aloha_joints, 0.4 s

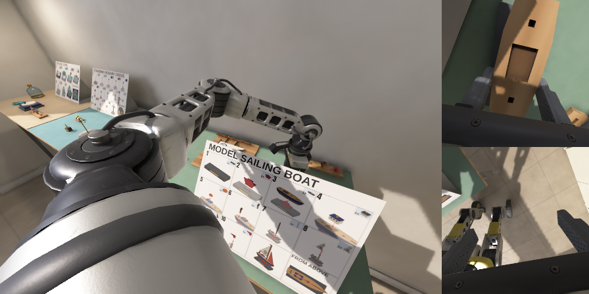R joints 146 63 -121 119 -60 96 -140, 339 -269 1171, 0 0 -100, 18 -98 0, 110. L joints 87 44 -103 84 -91 74 -1, 499 249 913, 0 1 -100, 67 74 0, 57. Torso joints 466. Base. Head 57 39. Camera 86 72 1350, 42 65 -63, 84 -54 0
[1.512, 0.764, -1.806, 1.470, -1.588, 1.298, -0.026, 0.52, 2.543, 1.095, -2.120, 2.070, -1.055, 1.678, -2.436, 1.00, 0.466, 0.000, 0.000, 0.000, 1.002, 0.682]

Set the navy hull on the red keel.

[1.500, 0.759, -1.808, 1.463, -1.594, 1.287, -0.027, 0.42, 2.543, 1.095, -2.120, 2.070, -1.055, 1.677, -2.437, 1.00, 0.466, 0.000, 0.000, 0.000, 1.001, 0.682]
